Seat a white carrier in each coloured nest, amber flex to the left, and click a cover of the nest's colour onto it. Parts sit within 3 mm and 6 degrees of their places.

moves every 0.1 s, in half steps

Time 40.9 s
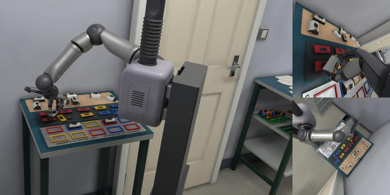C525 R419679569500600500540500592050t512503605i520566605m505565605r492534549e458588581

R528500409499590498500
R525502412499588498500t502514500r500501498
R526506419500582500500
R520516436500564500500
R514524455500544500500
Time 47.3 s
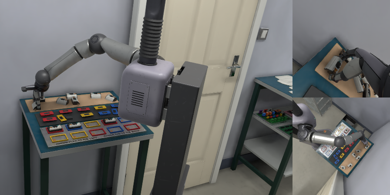C525 R389688602500600500457500590057t513504605i520574605m505572605r492534555e461600589

Rt500503500i500496500m500495500
Rt500503500i500496500m500495500
R501498497t500498500i500496500m500500499
Ri500496500m500501500
Rt500504500i500499500m500498500
Rt500512500i500498500m500494500r500500498
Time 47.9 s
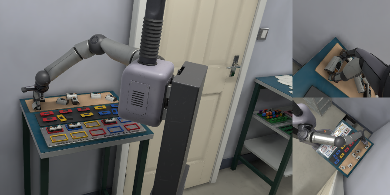C525 R389689603500600500457500590054t513503605i520570606m505570605r492534555e461600589

Rt501519499i500495499m500491498
Rt501517499i500493499r500500497
Ri499492499m500491498
Rt501516499r500500498
R501490497r500500498
R503480497r500500498
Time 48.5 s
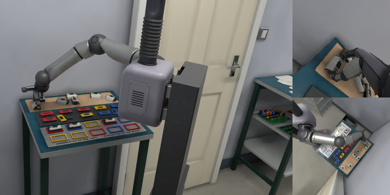C525 R389689602500600500457500590051t513505605i519569605m506569605r492534551e461600589

R505466496500502500500
R511458489500506500500r500500498
R528454474500520500500
R550458452500534500500
R575470429500550500500r500501498
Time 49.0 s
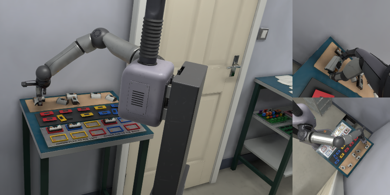C525 R395681598500600500469500595051t513505605i519569605m506569605r492534549e462593589

R592482413502562499500
R603492403502570499500
R608496399501574497500
R608498399499574498500t500516499r500501499
R609498400499574498500
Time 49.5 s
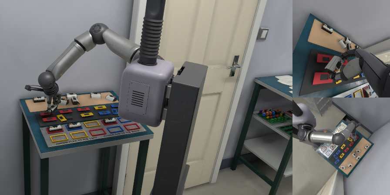C525 R416679578500600500520500598051t513505605i519569605m506569605r492535547e461588585

R609500400499574498500
R609500400501576497500
R610500398501576497500
R608500399499574498500e492500486
R605502402499572498500
